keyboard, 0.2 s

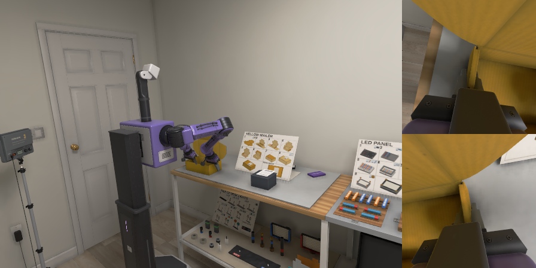R 80 622 1763, 33 87 37, 75 0 -66, 14. L -90 624 1911, 32 88 36, 75 0 -66, 13. Base. Camera 655, -1 20 98, 100 6 0

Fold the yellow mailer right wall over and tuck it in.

R> f4 x2 L> x9
